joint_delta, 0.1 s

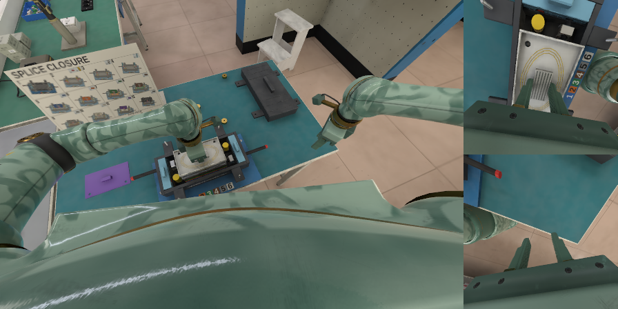R joints 76 76 -98 126 95 -85 28, 332 -334 143, 1 1 -100, 77 -64 0, 42. L joints 57 29 -81 117 96 -117 48, 334 85 114, -1 0 -100, -97 -26 1, 31. Torso joints 402. Base. Camera 104 -6 615, 40 -4 -92, -10 -99 0

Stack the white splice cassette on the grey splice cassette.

L495499500496493504495469 B500500500
